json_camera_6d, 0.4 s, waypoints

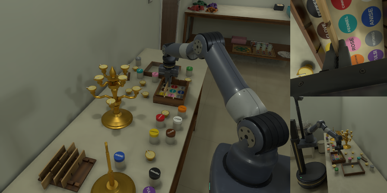R 137 -71 1269, 2 80 60, 96 16 -25, 5. Base. Camera 729, 0 -82 -57
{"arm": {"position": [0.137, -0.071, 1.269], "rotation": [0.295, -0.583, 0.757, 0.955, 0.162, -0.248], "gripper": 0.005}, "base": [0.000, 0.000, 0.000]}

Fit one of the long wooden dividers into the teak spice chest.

{"arm": {"position": [0.139, -0.071, 1.268], "rotation": [0.296, -0.581, 0.758, 0.955, 0.163, -0.247], "gripper": 0.000}, "base": [0.001, 0.001, 0.000]}
